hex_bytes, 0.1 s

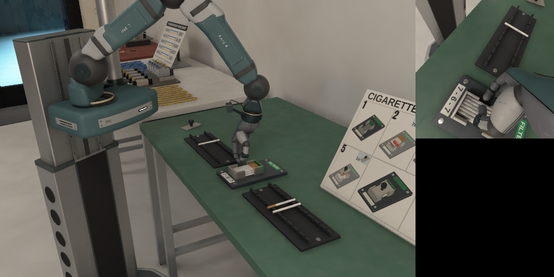R 71 550 1110, -3 82 -57, -29 54 79, 4, tips 17 33 107, 18 61 108, 6 43 74. Base. Camera 590, -2 38 92, 100 6 0

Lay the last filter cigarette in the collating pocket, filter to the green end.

80B75C7E17DC8047F2F5F800800800800800800800800800800800800
